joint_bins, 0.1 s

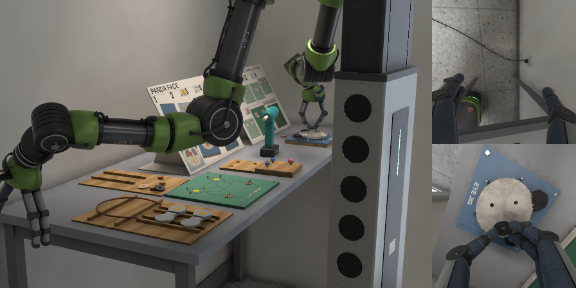R joints 53 30 62 -40 -90 -93, 369 -714 65, 0 0 -100, 77 64 0, 17, tips 0 -18 145, 12 17 147, -12 14 147. L joints 62 11 88 40 -72 112, 391 645 68, 12 12 -99, 99 -1 12, 126, tips 0 75 145, 12 -74 147, -12 -74 147. Torso joints 683. Base. Camera -563 1332 495, 55 -81 -23, -83 -56 0

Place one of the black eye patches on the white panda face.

128 129 126 128 128 128 4 128 128 128 128 128 128 128 128 128 128 128 128 128 128 128 255 128 128 128 128 128 128 128 128 128 128 128 128 128
